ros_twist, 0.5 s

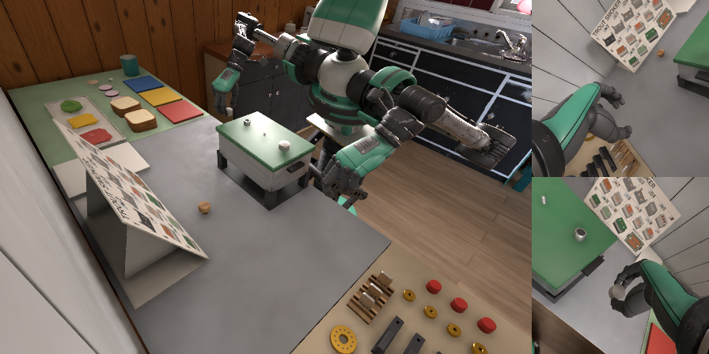R 467 -148 157, -1 0 -100, 94 34 0, 24, tips 15 27 124, 24 66 125, 6 65 125, -10 41 57, -22 42 51. L 485 405 231, 0 0 -100, -97 26 0, 45, tips 15 -17 124, 24 -77 125, 6 -76 126, -10 -40 66, -21 -39 60. Base. Camera 904 668 638, -47 -60 -65, -82 57 7

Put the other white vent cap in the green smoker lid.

right_twist: {linear: {x: 0.010, y: 0.196, z: 0.118}, angular: {x: -0.01, y: 0.00, z: 0.00}}
right_gripper: {position: 0.009}
right_thumb: {thumb_x: 0.000, thumb_y: 0.000, thumb_z: 0.000}
right_index: {index_x: 0.000, index_y: 0.000, index_z: 0.000}
right_middle: {middle_x: 0.000, middle_y: 0.000, middle_z: 0.000}
right_ring: {ring_x: 0.001, ring_y: 0.003, ring_z: -0.002}
right_little: {little_x: 0.000, little_y: 0.000, little_z: 0.000}
left_twist: {linear: {x: 0.000, y: 0.000, z: 0.000}, angular: {x: 0.00, y: 0.00, z: 0.00}}
left_gripper: {position: 0.044}
left_thumb: {thumb_x: 0.000, thumb_y: 0.000, thumb_z: 0.000}
left_index: {index_x: 0.000, index_y: 0.000, index_z: 0.000}
left_middle: {middle_x: 0.000, middle_y: 0.000, middle_z: 0.000}
left_ring: {ring_x: 0.000, ring_y: 0.000, ring_z: 0.000}
left_little: {little_x: 0.000, little_y: 0.000, little_z: 0.000}
cmd_vel: {linear: {x: 0.000, y: 0.000}, angular: {z: 0.000}}
